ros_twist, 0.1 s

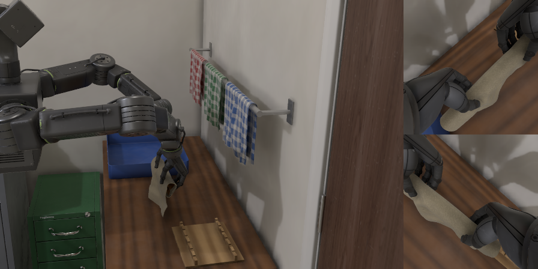R 501 -20 109, -47 15 -87, 88 6 -47, 18, tips 13 22 105, 18 53 105, 3 52 105, -11 49 103, -23 50 92. L 508 111 108, -48 -9 -87, -87 18 46, 17, tips 12 -24 105, 17 -54 105, 4 -53 105, -11 -52 102, -23 -48 92. Base. Camera 205 -1436 781, 26 91 -33, 96 -27 2

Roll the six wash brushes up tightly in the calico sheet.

right_twist: {linear: {x: 0.000, y: 0.000, z: 0.000}, angular: {x: 0.00, y: 0.00, z: 0.00}}
right_gripper: {position: 0.003}
right_thumb: {thumb_x: 0.000, thumb_y: 0.000, thumb_z: 0.000}
right_index: {index_x: 0.000, index_y: 0.000, index_z: 0.000}
right_middle: {middle_x: 0.000, middle_y: 0.000, middle_z: 0.000}
right_ring: {ring_x: 0.000, ring_y: 0.000, ring_z: 0.000}
right_little: {little_x: 0.000, little_y: 0.000, little_z: 0.000}
left_twist: {linear: {x: 0.000, y: 0.000, z: 0.000}, angular: {x: 0.00, y: 0.00, z: 0.00}}
left_gripper: {position: 0.002}
left_thumb: {thumb_x: 0.000, thumb_y: 0.000, thumb_z: 0.000}
left_index: {index_x: 0.000, index_y: 0.000, index_z: 0.000}
left_middle: {middle_x: 0.000, middle_y: 0.000, middle_z: 0.000}
left_ring: {ring_x: 0.000, ring_y: 0.000, ring_z: 0.000}
left_little: {little_x: 0.000, little_y: 0.000, little_z: 0.000}
cmd_vel: {linear: {x: 0.000, y: 0.000}, angular: {z: 0.00}}
